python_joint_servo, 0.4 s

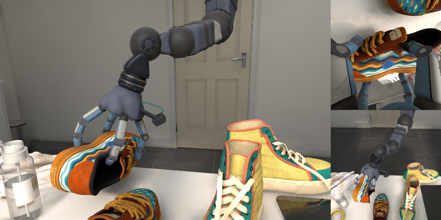R joints -18 18 69 41 -64 -6, 473 26 870, 36 -19 -91, 88 -24 40, 124, tips 0 -76 146, 52 -1 145, -2 64 146, -63 3 147. Torso joints 530. Base. Camera 646 513 1073, -56 -80 -23, -81 58 -4
arm.servo_j([-0.312, 0.320, 1.202, 0.712, -1.114, -0.111])
arm.gripper.move(0.124)
arm.move_thumb(0.000, -0.076, 0.146)
arm.move_index(0.052, -0.001, 0.145)
arm.move_middle(-0.002, 0.064, 0.146)
arm.move_ring(-0.063, 0.003, 0.147)
torso.move(0.530)
base.move(0.000, 0.000, 0.000)

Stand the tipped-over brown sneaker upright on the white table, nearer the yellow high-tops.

arm.servo_j([-0.300, 0.302, 1.243, 0.681, -1.136, -0.068])
arm.gripper.move(0.109)
arm.move_thumb(0.000, -0.038, 0.146)
arm.move_index(0.013, 0.003, 0.135)
arm.move_middle(0.000, 0.015, 0.138)
arm.move_ring(-0.016, -0.004, 0.137)
